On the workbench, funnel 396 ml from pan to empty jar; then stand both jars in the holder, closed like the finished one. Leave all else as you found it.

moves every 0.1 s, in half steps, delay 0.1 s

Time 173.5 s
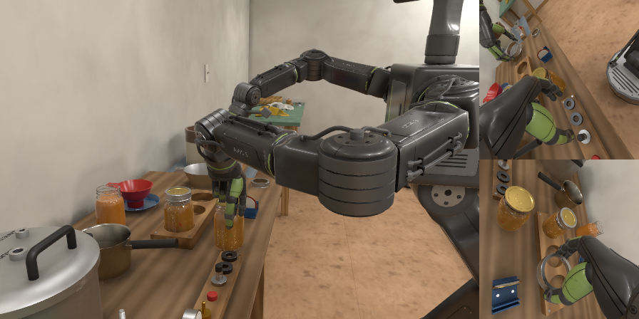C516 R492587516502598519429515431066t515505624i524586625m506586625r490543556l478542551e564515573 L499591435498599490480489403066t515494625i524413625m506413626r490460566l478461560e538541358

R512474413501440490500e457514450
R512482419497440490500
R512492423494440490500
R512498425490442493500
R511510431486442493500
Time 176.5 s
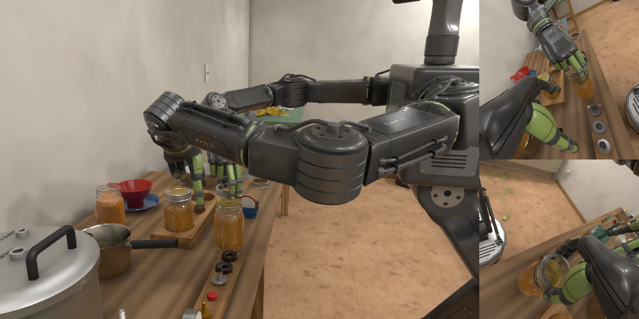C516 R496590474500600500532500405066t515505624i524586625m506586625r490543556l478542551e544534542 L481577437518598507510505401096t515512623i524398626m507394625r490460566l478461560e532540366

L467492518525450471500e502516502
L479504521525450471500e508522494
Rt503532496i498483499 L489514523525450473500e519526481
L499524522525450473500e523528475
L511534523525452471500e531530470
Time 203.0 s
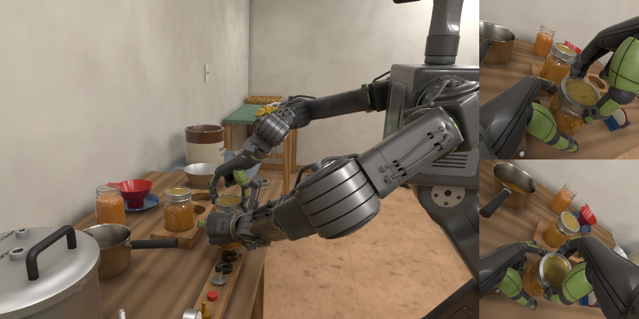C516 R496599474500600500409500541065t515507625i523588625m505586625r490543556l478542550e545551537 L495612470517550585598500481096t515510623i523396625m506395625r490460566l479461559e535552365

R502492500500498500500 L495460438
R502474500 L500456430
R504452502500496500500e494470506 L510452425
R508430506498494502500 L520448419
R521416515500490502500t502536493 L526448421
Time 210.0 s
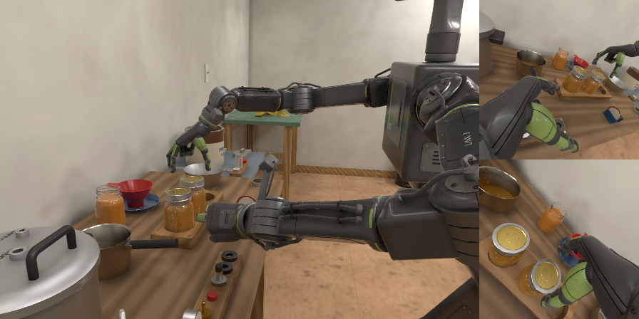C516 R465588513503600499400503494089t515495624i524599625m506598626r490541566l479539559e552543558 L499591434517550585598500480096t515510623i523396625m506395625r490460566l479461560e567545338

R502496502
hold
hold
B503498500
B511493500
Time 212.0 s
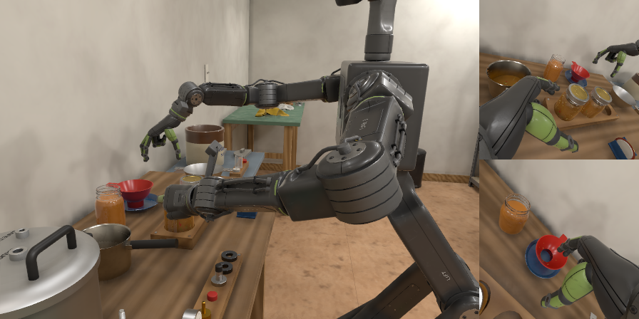C516 R439587538504600499400504493089t515495624i524599625m506598626r490541566l479539559e526542584 L473591460517550585598500481096t515510623i523396625m506395625r490460566l479461560e541546364

hold
hold
L480492507498502498500t500497501i500502501m500502500
L453486512498504494500t500495501i500505501m500505500
L425478520495508488500t500496501
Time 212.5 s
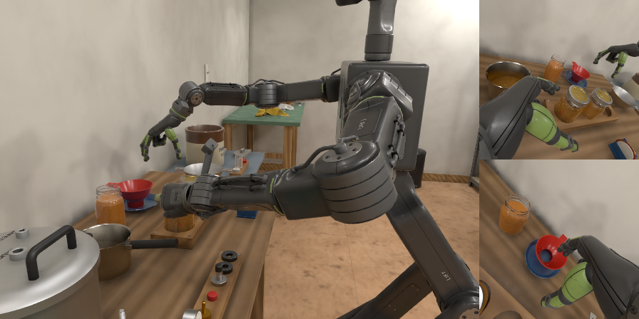C516 R440587538503600500400503493089t515495624i524599625m506598626r490541566l479539559e526542584 L470590461518551584598499480096t515509624i523397625m506397625r490460566l479461560e540546365

L407474525493510484500t500494501i500501500m500501500
L391470530487506483500t500488502i500504501m500504500r500500497l500500498
L386470536479502481500t500501500i500501500m500501500r500501500l500501500
L384472544471496479500r500500501l500500501e387468602
L386476552463488480500t500506499l500500501e392452618
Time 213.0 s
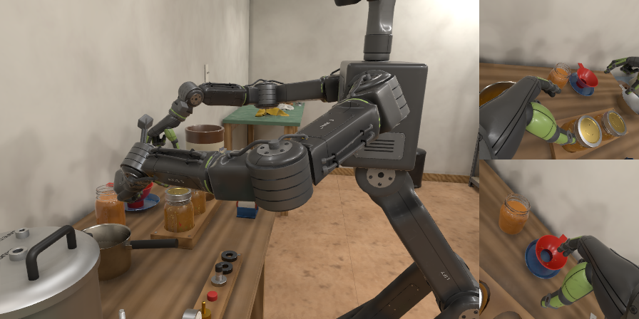C516 R439587538504600500400504493089t515495624i524599625m506598626r490541566l479539559e526542584 L442584468532556577595480476085t515502625i523402626m506401625r490460565l479461559e518549381

L397480555455476486500e412440619
L411486557454466492500i500499500e432436618
L431490552454456500500
L450496549458452508500
L470504546465450518500
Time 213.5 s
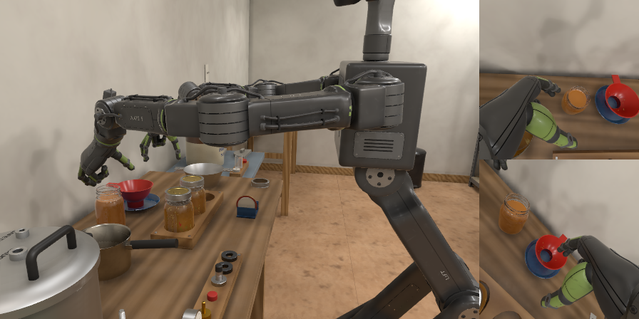C516 R439587539504600499400504493089t515495624i524599625m506598626r490541566l479539559e526542584 L417582482518580557594468515090t515505625i523400626m506401625r490460566l479461560e496533411

L486512545469450524500
L500516540477454525500
L508516536483460525500
L511514525489470521500
L509510518493480514500
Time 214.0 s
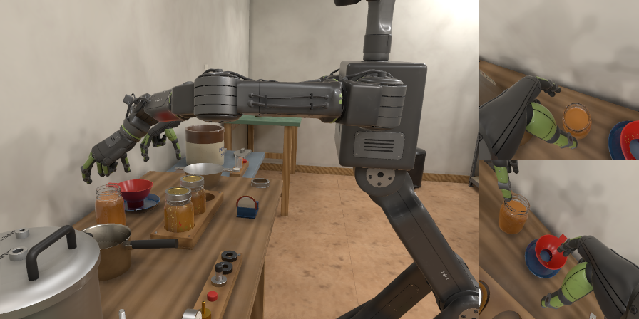C516 R439587539504600499400503493089t515495624i524599625m506598626r490541566l479539559e526542584 L413586492480591537582495557090t515505625i523400626m506401625r490460566l479461560e492526429

L506506506496490506500
L504500502500496502500
hold
hold
hold
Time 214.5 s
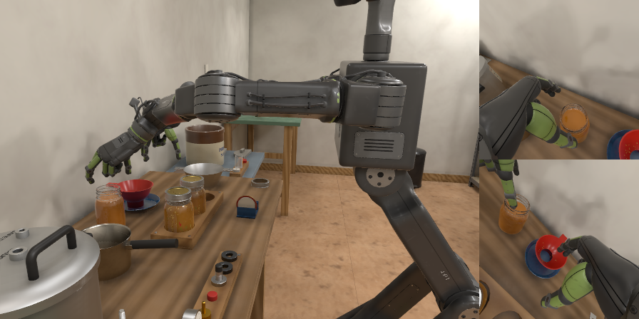C516 R439587539504600499400503493089t515495624i524599625m506598626r490541566l479539559e526542584 L413587493473590533578500563090t515505625i523400626m506401625r490460566l479461560e492527433

hold
L504500498
L504500496
hold
hold
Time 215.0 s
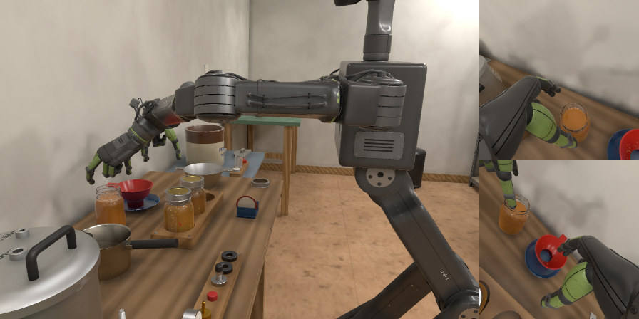C516 R439587539504600499400503493089t515495624i524599625m506598626r490541566l479539559e526542584 L413587493473591533578500563090t515505625i523400626m506401625r490460566l479461560e492527433

hold
L500512504
L499526510
L497538514
L495540516e500524536
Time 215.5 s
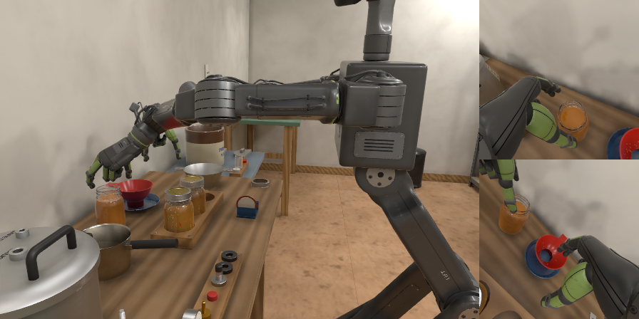C516 R439587539504600499400503493089t515495624i524599625m506598626r490541566l479539559e526542584 L413591494474591533578500563090t515505625i523400626m506401625r490460566l479461560e492529434

L495536512
L497526510
L498522508
L496516506
hold
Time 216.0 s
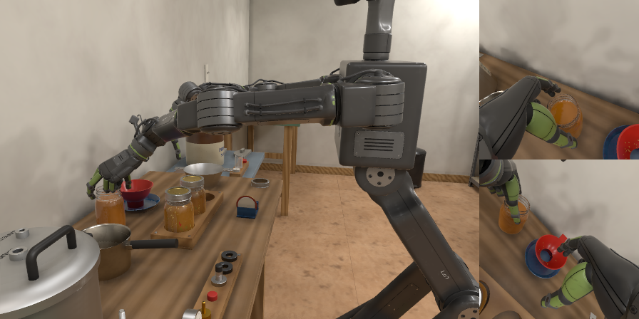C516 R439587539504600499400503493089t515495624i524599625m506598626r490541566l479539559e526542584 L411600498474591533578500563090t515505625i523400626m506401625r490460566l479461560e492535441

hold
hold
hold
hold
hold
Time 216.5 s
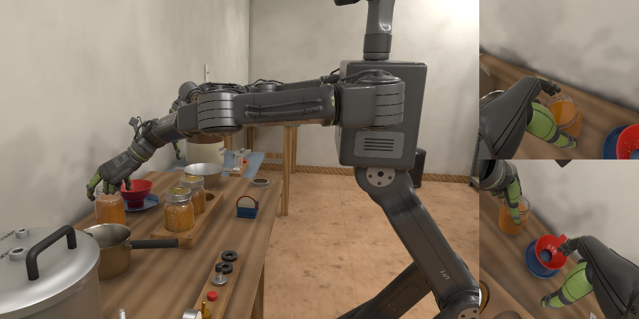C516 R439587539504600499400503493089t515495624i524599625m506598626r490541566l479539559e526542584 L411601498473591533578500563090t515505625i523400626m506401625r490460566l479461560e493536442

hold
hold
L502496498
hold
hold
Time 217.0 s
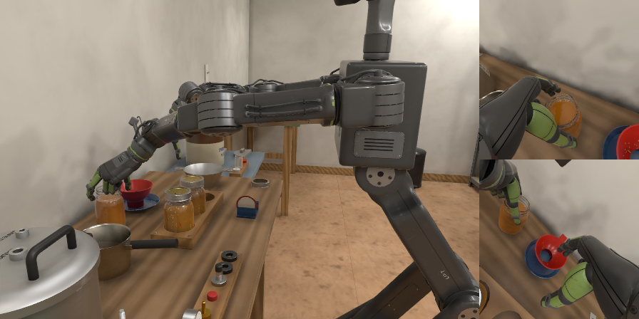C516 R439587539504600499400503493089t515495624i524599625m506598626r490541566l479539559e526542584 L411601498473591533578500563090t515505625i523400626m506401625r490460566l479461560e493536442

hold
Lt500489500i500511500m500512500
hold
Lt500491499i500509499m500512499
Lt500491500i500509500m500510500
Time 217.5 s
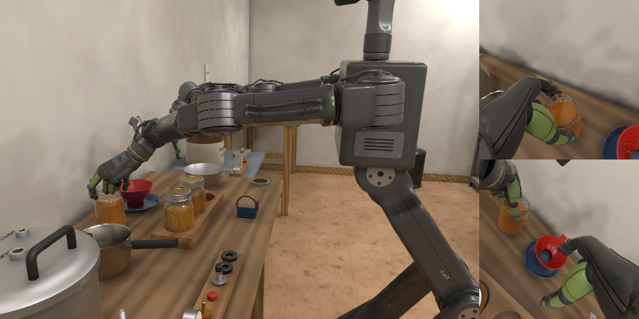C516 R439587539504600499400503493089t515495624i524599625m506598626r490541566l479539559e526542584 L410601498473591533578500563070t515495625i523411626m506411625r490460566l479461560e493536442

Lt500499500i500499500m500501500
Lt501490500i500503500m500505499r500500498l500500498
Lt501477498i499509500m500511498r500500497l501500497
Lt502468494i499516499m500517497r500500497
Lr500500497l501499497
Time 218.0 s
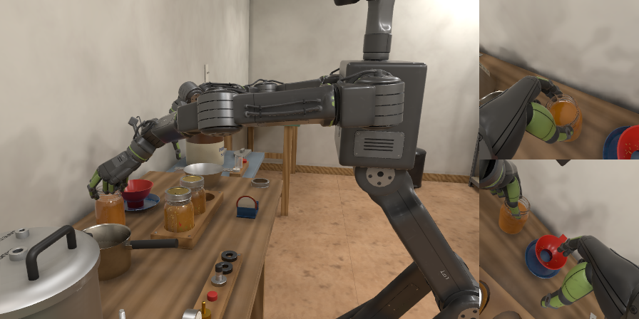C516 R439587538504600499400503493089t515495624i524599625m506598626r490541566l479539559e526542584 L410601498473591533578500563059t515487625i524414626m506414625r490460564l479461557e493536442

Lt502467491i499521497m500522495r500500497
Lt502467492m500523495r500500497l500500498
Lr500500497l500500498
Li498518498m499520496l500500498
Lt502469493i498516498m499518496r500499497l500499498
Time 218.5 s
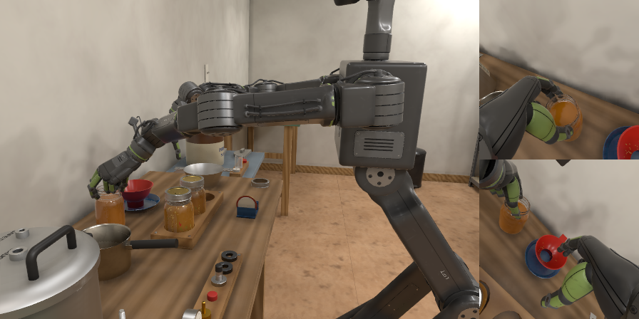C516 R439587539504600499400503493089t515495624i524599625m506598626r490541566l479539559e526542584 L410601498473591533578500563057t515488625i525416625m506416625r490460560l479460554e493536442

Lt502473495i498514499m500516497l500499498
Lt502476496i498513499m500515498
Lt501477496i498512499m500514498r499499499l500499499
Lt501478496r499499499
hold
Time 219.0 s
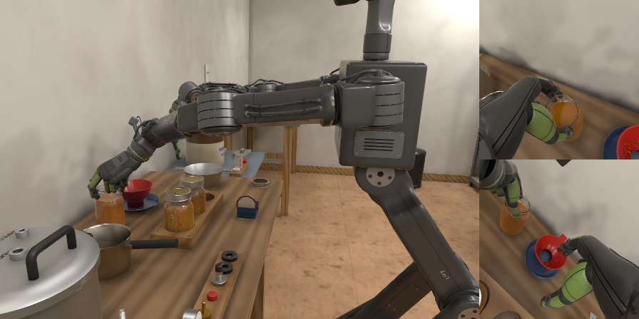C516 R439587539504600499400503493089t515495624i524599625m506598626r490541566l479539559e526542584 L410601498473591533578500563058t516488625i524415625m506415625r490458557l478459551e493536442

Lt502475495i498513499m500515497r500499499
Lt502471495i498515499m500517497
Lt502470494i498516499r500499499
L504494498t501469494
L504488498t501470494
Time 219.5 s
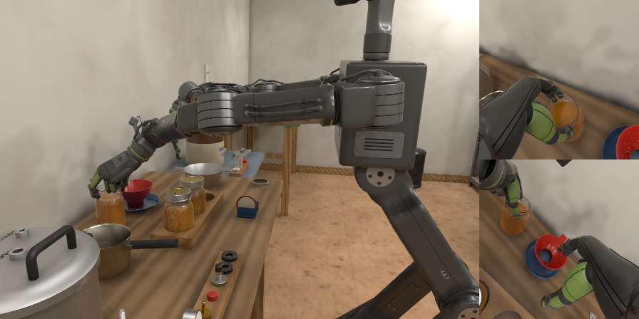C516 R439587539504600499400503493089t515495624i524599625m506598626r490541566l479539559e526542584 L410601498473591533578500562058t516488624i524416626m506416625r490457556l478459551e493536442

L502478498
L502466498
L502452498t503471495i499514499
L504440498
L506434498500502500500t504473495i498513499m500515497
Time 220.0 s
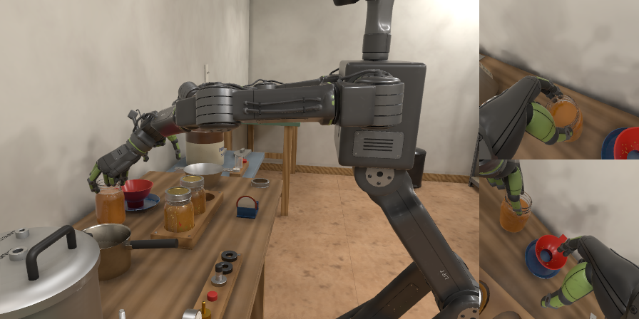C516 R439587538504600499400504493089t515495624i524599625m506598626r490541566l479539559e526542584 L411595498474591533578500563058t514489624i524416626m506416625r490457556l478459551e492533441

Re496502494 L508432498500504500500e500466492
L508428498500504500500t503474496i498512499e501460490
L510420497500506502500t503473495e501460486
L510410497500506502500e503460486
L512410497500508500500e505462486
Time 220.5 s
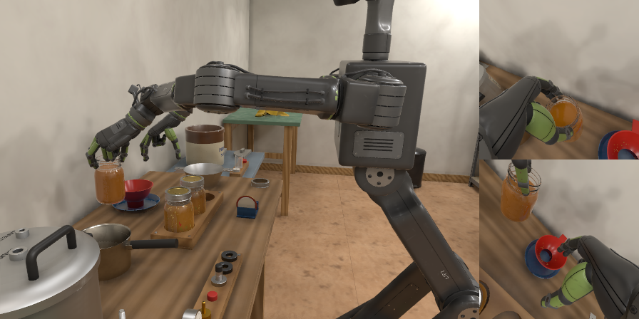C516 R439587539504600499400503493089t515495624i524599625m506598626r490541566l479539559e526542585 L412576497475591534580500559058t515489624i523416626m505416625r490457556l478459551e492523436

L520408497500510500500e507456482
L534410494500514500500t503472495i499513499e508456470
L552424495500518500500e512464455
L568444491500522500500e513472443
L582462490500526500500e517478435
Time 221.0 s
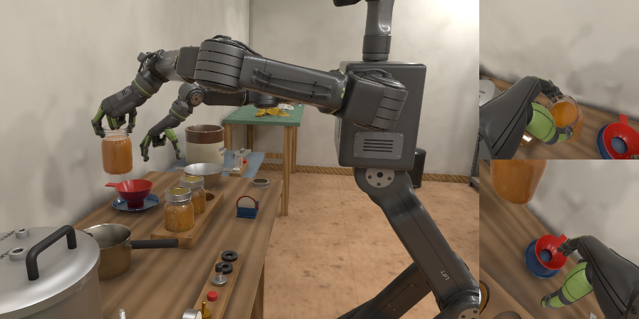C516 R439587539504600499400504493089t515495624i524599625m506598626r490541566l479539559e526542585 L421555497479591537587501549058t515489625i523416626m505416625r490457556l478459551e495512428

L588476490502528498500e519486433
L590488491502528498500e519494437
L590490491500528500500e519498443
L590492491500528500500e521500447
L590492491500528498500e523500449
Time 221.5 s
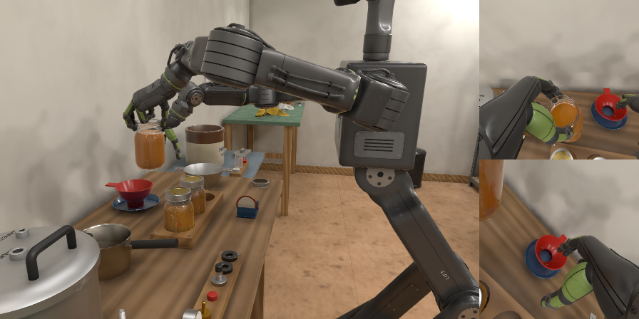C516 R439587538504600499400504493089t515495624i524599625m506598626r490541566l479539559e526542584 L444552494489591541597501525058t515489625i523416626m505416625r490457556l478459551e500508409

L590494491500528498500e522502455
L590496491500528500500e522504457
L590498491500528500500e524506455
L590500491500528498500e524506459
L588502492500528498500e522510465
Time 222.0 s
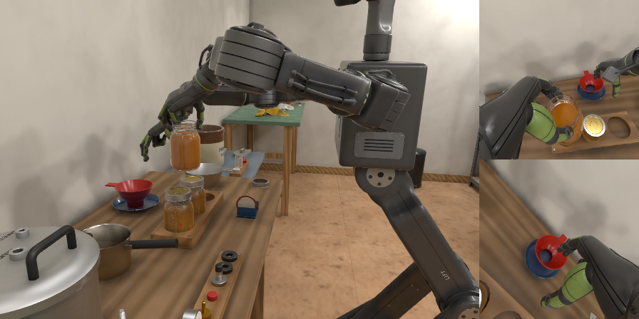C516 R439587538504600499400504493089t515495624i524599625m506598626r490541566l479539559e526542584 L469552491500591542600501499058t515489625i523416626m505416625r490457556l478459551e506508396

L588506494502528500500e522512467
L582522494502526500500e520516467
L572540494500524498500e513524475
L554560495498520498500e505532482
L534574496500514500500e500542492
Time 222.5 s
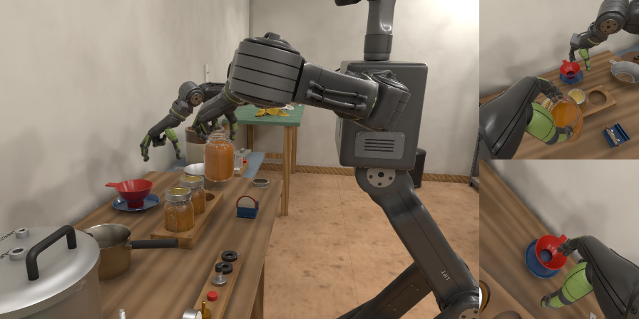C516 R439587538503600499400503493089t515495624i524599625m506598626r490541566l479539559e526542584 L490560489510591541597500475058t515489625i523416626m505416625r490457556l478459551e512512386

L520578499500510500500t501472495e496546492
L512574499500508500500e494542500
Re498498498 L508568500500506500500e494538502
L508560500500504500500e496534500
Re498500498 L508552500500504500500e496534502
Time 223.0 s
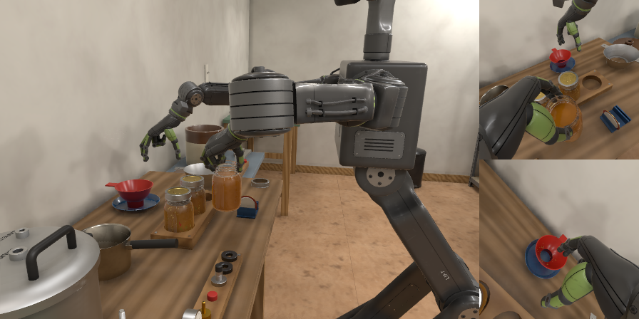C516 R439587538504600500400504493089t515495624i524599625m506598626r490541566l479539559e526541584 L494581488514591540594500467058t514489624i523416626m505416625r490457556l478459551e511524385

L508542500500504500500e496528502
L506536500e500522500
L504530500500502500500t504473495e498516502
L504520500
L504512500500502502500
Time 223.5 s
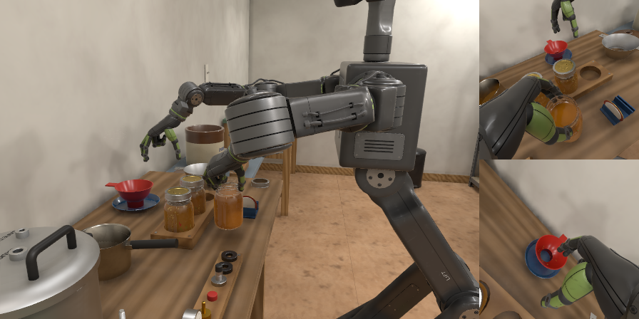C516 R439587538504600500400504493089t515495624i524599625m506598626r490541566l479539559e526542584 L495593488516591540593500464058t514489624i523416626m505416625r490457556l478459551e510531386

L504504500
hold
hold
hold
hold
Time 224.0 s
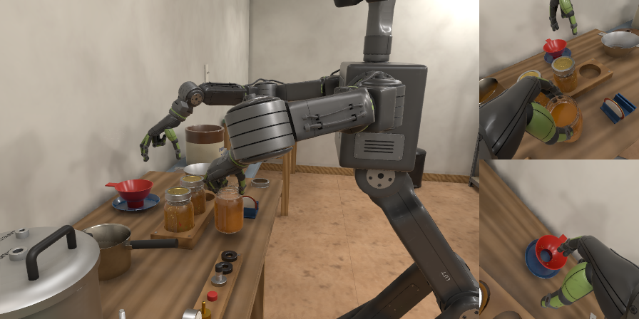C516 R439587538504600499400503493089t515495624i524599625m506598626r490541566l479539559e526542584 L495595488515591540593500464058t515489624i523416626m505416625r490457556l478459551e510533386

hold
L502494502
hold
hold
hold
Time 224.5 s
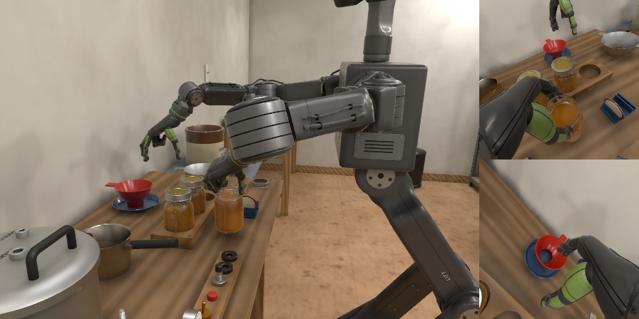C516 R439587538504600499400504493089t515495624i524599625m506598626r490541566l479539559e526542584 L495595488515591540593500464058t515489624i523416626m505416625r490457556l478459551e510533386

L502506502
L504516502
L504518500
L502514500
L500508500
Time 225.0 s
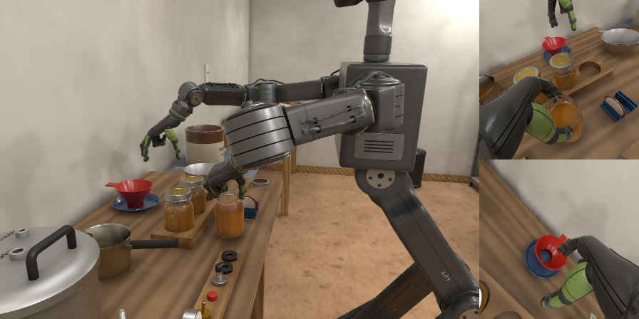C516 R439587538504600499400504493089t515495624i524599625m506598626r490541566l479539559e526542584 L495599489515591540593500464058t515489624i523416626m505416625r490457556l478459551e510536386

L502504500
L504500500
L504502500
L502504498
L502502498
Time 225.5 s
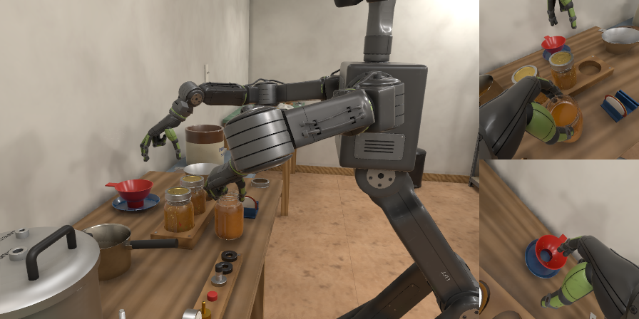C516 R439587539503600499400503493089t515495624i524599625m506598626r490541566l479539559e526542584 L495600489515590540593501464058t517489625i524416626m506416625r490457556l478459551e510537386

hold
Lt499472495m501515497
L502506498t499479497i499510499m501511498
Lt499493500i499503500m500504500
Lt500501500i500499500m499499500
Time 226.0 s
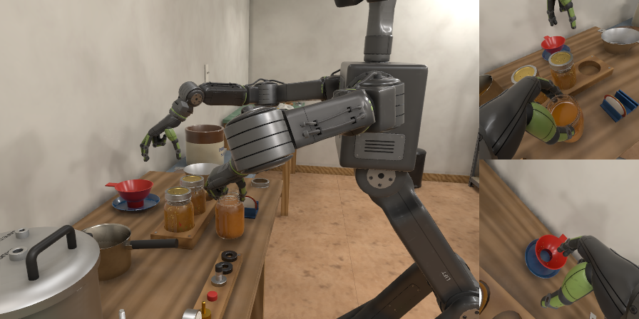C516 R439587539503600499400503493089t515495624i524599625m506598626r490541566l479539559e526542584 L495600489515590540593501463058t518489625i524416626m507416625r490457556l478459551e510538386

Lt499503500i500497500m499497500
Lt499504500i500495500m499495500
Lt498516499i499487500m500486500r500502504l500501502
Lt498514499i500490500m500489500r500501504l501502505
Lt498507500m501493500r500502507l500501504
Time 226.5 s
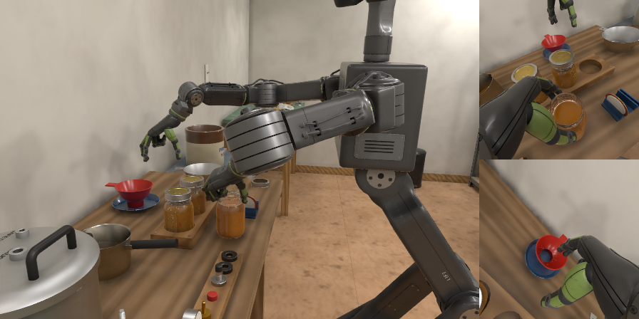C516 R439587538504600499400504493089t515495624i524599625m506598626r490541566l479539559e526542584 L495601489515591540593500464074t517497625i524408626m506409626r490458557l478459552e510538386

hold
Lr500499503l500500502
Lr500500502
Lr500500502
Ll500500502
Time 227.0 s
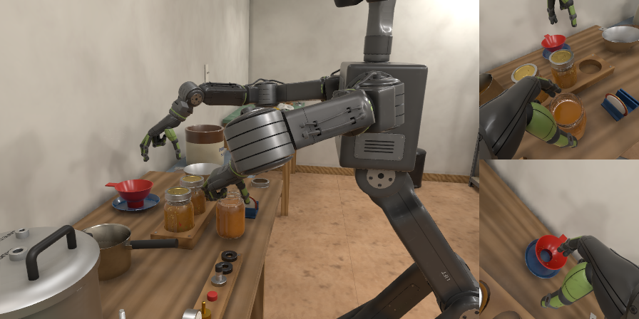C516 R439587538504600499400503493089t515495624i524599625m506598626r490541566l479539559e526542584 L495601489515591540593500464087t515504625i524403626m506402626r490459564l478460557e510538386

L502496500r500500501
L500482496
L497466490l501500501
L497452486e509460488
L497446486l501501501e511458485
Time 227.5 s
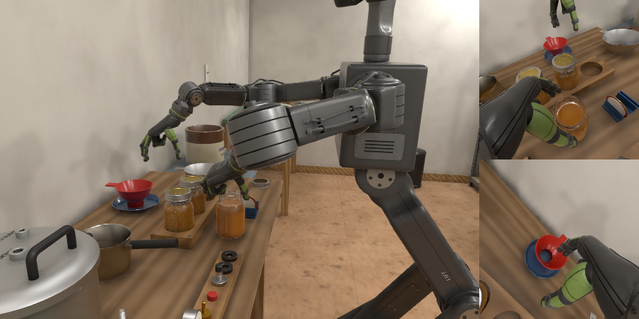C516 R439587538504600499400504493089t515495624i524599625m506598626r490541566l479539559e526542584 L495597487515591540593500464087t515504625i524402626m506402626r490460566l478460559e511536385

L497454486
L497466490
L500480494
L502492500
hold
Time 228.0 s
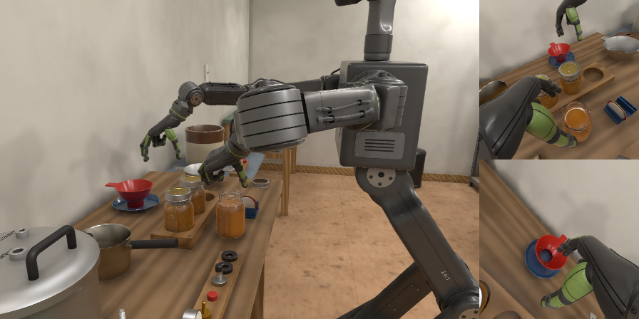C516 R439587538504600499400503493089t515495624i524599625m506598626r490541566l479539559e526541584 L494588484515591540593500464087t515504625i524402626m506402626r490460566l479461560e514528381

hold
hold
hold
hold
L502498502
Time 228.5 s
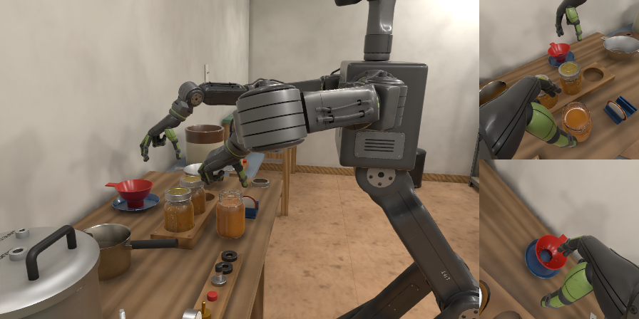C516 R439587538504600499400504493089t515495624i524599625m506598626r490541566l479539559e526541584 L494588484515591540593500464087t515504625i524402626m506402626r490460566l479461560e514528381

L502496504500502500500
L500494508500504502500e496508502
L501492510500506502500e498514502
Re498498498 L501492512502506502500e500520502
Re500506496 L501490512502508504500e498522500
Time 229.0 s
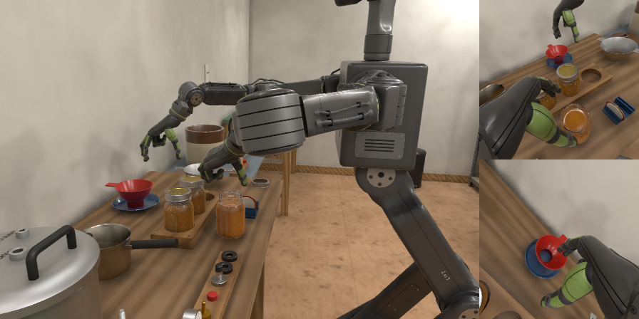C516 R439587538504600499400504493089t515495624i524599625m506598626r490541566l479539559e526541584 L493587486516591539592501461087t515504625i524402626m506402626r490460566l479461560e514530382

L499488514502510506500e500524500
L497486514502510506500e500530504
L497486514504510504500e502534504
L495484514504510506500e504534498
L493482512504510508500e506538498
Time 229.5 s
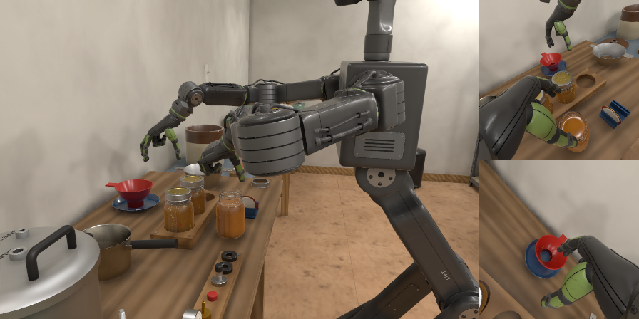C516 R439587538504600499400503493089t515495624i524599625m506598626r490541566l479539559e526542584 L492584489515590540588506452087t515504625i524402626m506402626r490460566l479461560e514537382

L490480508504510508500e508540500
L488480505506510508500e512540499
L484480499506510508500e516544497
L482480493506510510500e520546497
L479480489505508512500e522546495
